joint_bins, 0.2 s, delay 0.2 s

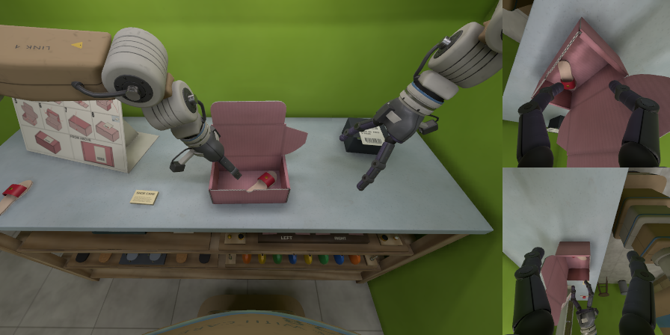R joints 115 44 -104 99 -71 28 -28, 414 -236 183, 1 35 -94, -100 4 0, 126, tips 0 -75 146, 0 74 147. L joints 106 16 -103 100 -62 -2 39, 446 68 121, 26 -26 -93, 71 70 1, 71, tips 0 44 146, 0 -44 146. Torso joints 483. Base. Head 0 50. Camera 101 -1 527, 64 0 -77, 0 -100 0

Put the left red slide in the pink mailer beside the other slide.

128 128 128 128 128 128 128 255 128 128 128 128 128 128 128 167 125 147 126 121 120 146 128 128 128 128 128 128 128 128 128 128 128 128
